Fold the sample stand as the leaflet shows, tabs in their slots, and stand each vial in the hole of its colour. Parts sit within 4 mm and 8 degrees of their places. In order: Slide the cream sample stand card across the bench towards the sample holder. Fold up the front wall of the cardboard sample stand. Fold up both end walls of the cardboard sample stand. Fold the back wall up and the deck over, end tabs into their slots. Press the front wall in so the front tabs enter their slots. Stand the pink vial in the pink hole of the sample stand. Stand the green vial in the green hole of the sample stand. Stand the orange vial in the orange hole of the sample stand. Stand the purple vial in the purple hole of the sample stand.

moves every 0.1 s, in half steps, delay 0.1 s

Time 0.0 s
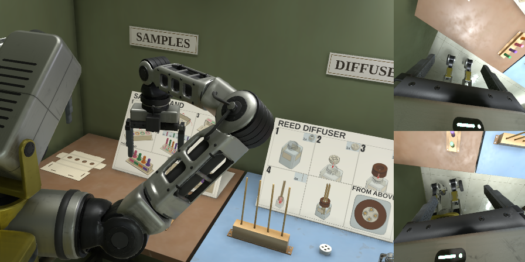C525 R477624476500600500600500494110e522573419 L398621517500600500600500494110e345579470

hold
R500496500 L500496500
R500486500e500486500 L500486500e500486500
R500472500e500470500 L500472500e500470500
R500460500e500460500 L500460500e500460500
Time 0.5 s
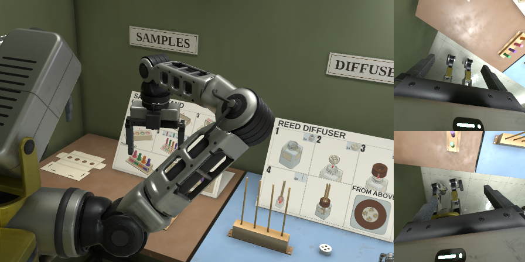C525 R477621476500600500600500494110e522570419 L399618517500600500600500494110e345576470

R500450500e499456499 L500450500e503458500
R500450500e499456499 L500450500e503456500
R500454500e500458500 L500454500e501456499
R500460500e500458500 L500458500e500458500
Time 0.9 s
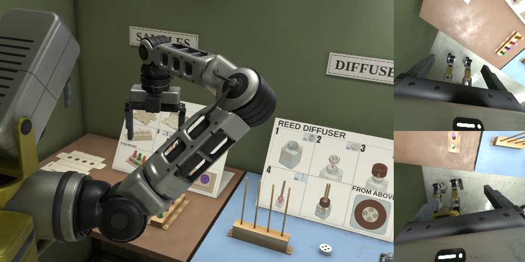C525 R477610476500600500600500494110e522560419 L398607517500600500600500494110e345567470

R500462500e500458500 L500460500e500460500
R500458500e500460500 L500460500e500460500
R500460500e500460500 L500460500e500460500
R500462500e500460500 L500460500e500460500
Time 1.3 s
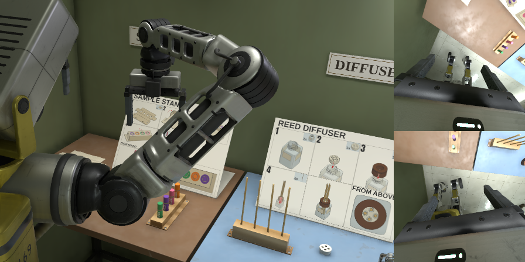C525 R477601476500600500600500494110e522551419 L398598517500600500600500494110e345558470

R500462500e500460500 L500462500e500460500
R500462500e500460500 L500462500e500460500
R500464500e501462501 L500464500e497462500
R500472500e504464501 L500474500e496464502
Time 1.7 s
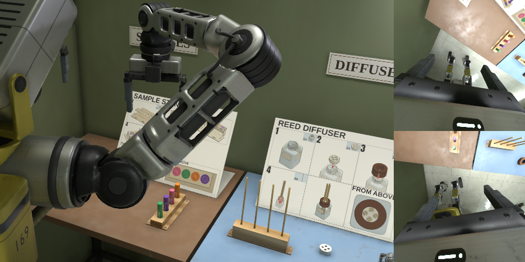C525 R477593476500600500600500494110e522543419 L398590517500600500600500494110e345549470

R500486500e503478500 L500488500e496478502
hold
hold
L500498500
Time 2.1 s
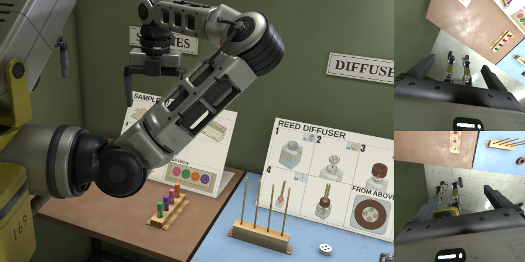C525 R478591476500600500600500494110e522540419 L398588517500600500600500494110e345546470

hold
hold
B506500498
B520500494
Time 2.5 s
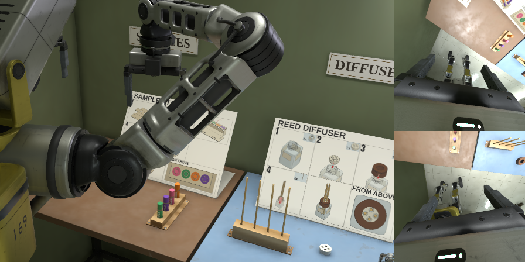C525 R478591476500600500600500494110e522540420 L399588517500600500600500494110e345546471

B535500490
B546499487
B549499486
B544500488
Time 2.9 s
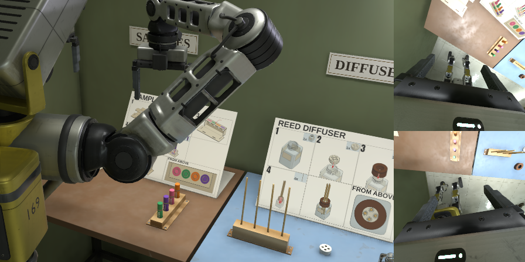C525 R482591492500600500599500490110e524540434 L405588537500600500600500490110e349546492

B532500491
B515500495
hold
hold
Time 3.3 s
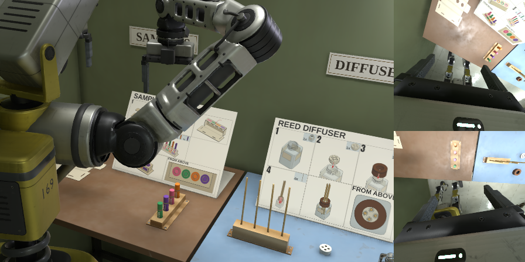C525 R484591500500600500599500488110e525540441 L408588546500600500599500488110e352546502

hold
hold
hold
hold
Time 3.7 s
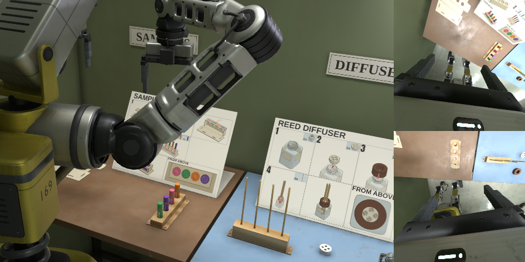C525 R484591499500600500599500488110e525540440 L408588545500600500599500488110e351546501

hold
hold
hold
hold
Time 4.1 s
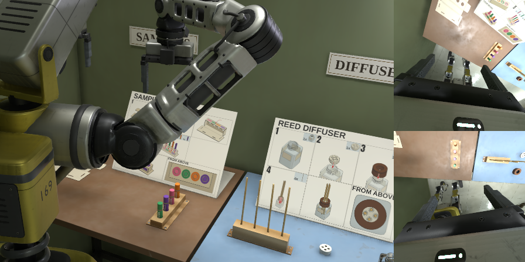C525 R484591499500600500599500488110e525540440 L408588545500600500599500488110e351546501

hold
R529502486500508500460 L501542511500480500470
R558506471500516500460 L500584524500458500500
R577508462500522500460 L499608531500446500500
R585512458500524500460 L499614531500442500500e501532523
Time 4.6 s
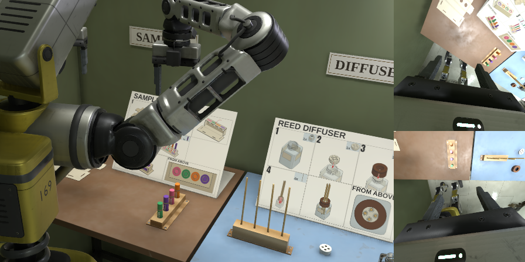C525 R492592495500600500598500480056e532546433 L407600548500600500600500509080e350551505

R584524457500524500460 L498618533500440500500e508536524
R580540459499522499471 L499618534500440500500e513542525
R566562468499516499500e538588464 L499618534500440500500e517546526
R550578475499510499500e525578466 L498618533501442499500e520548526
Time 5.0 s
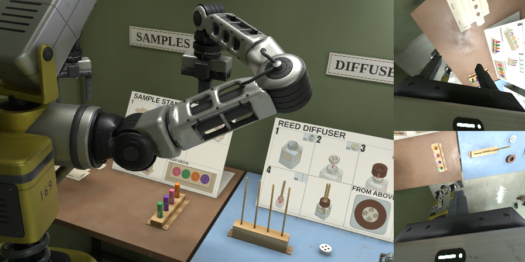C525 R510599487499600500593501464000e542565423 L407626555500600499585501552080e353560510

R533586481499506499500e514560469 L497614530503446500500e518556524
R521588489e504532471 L497608530501448501500e516570525
R516592491e494502471 L499612531500454500500
R515596492 L499616531501462499500e520586520
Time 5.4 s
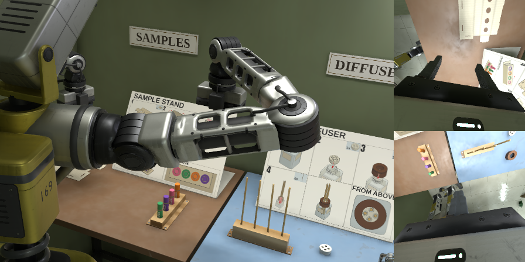C525 R517618483499600500592501460000e544573416 L407651562500600499557501582080e358575516

R515596492 L499618528501472499500e524592516
R515594492 L499618526501484499500
R512580492 L500602521
R508560494 L501580517501500501500
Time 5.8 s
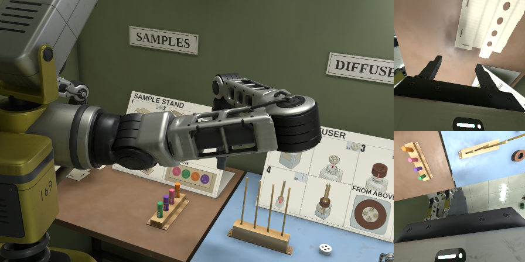C525 R520639482500600500592500460000e543572414 L406677568500600499541500591080e364594518

R505534497 L501546511
R501512499
L499500501
hold
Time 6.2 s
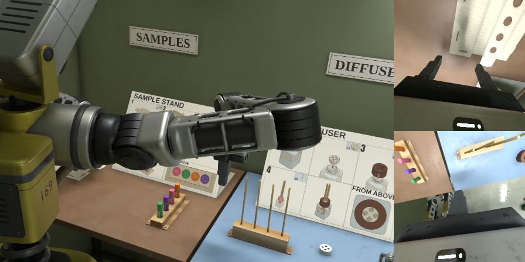C525 R521645481500600500592500460000e543572415 L406685570500600500542500591080e367600518

hold
hold
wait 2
L501526501
L500552503
